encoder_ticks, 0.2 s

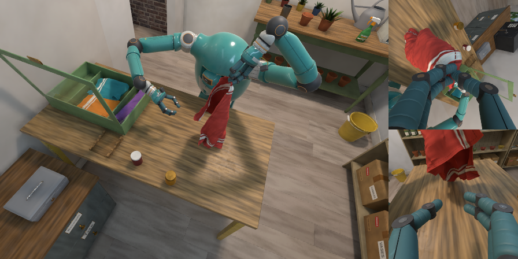R joints 80 72 -59 105 146 -49 17, 466 -59 173, -12 91 -40, 99 12 -1, 36, tips 0 -27 145, 12 26 147, -12 26 146. L joints 137 82 -55 102 -64 100 32, 432 188 490, 43 -30 -85, 73 -43 53, 0, tips 0 5 144, 12 -2 146, -12 -3 147. Torso joints 419. Base. Camera 1080 342 1021, -53 -23 -81, -52 85 9
2956,2868,1376,3238,3712,1487,2243,36,0,-27,145,12,26,147,-12,26,146,3611,2983,1424,3204,1317,3185,2415,0,0,5,144,12,-2,146,-12,-3,147,419,0,0,2048

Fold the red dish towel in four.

2951,2860,1380,3229,3716,1480,2231,36,0,-27,145,12,26,147,-12,26,146,3605,2981,1434,3201,1320,3193,2349,0,0,-13,134,12,11,138,-12,14,138,419,0,0,2048
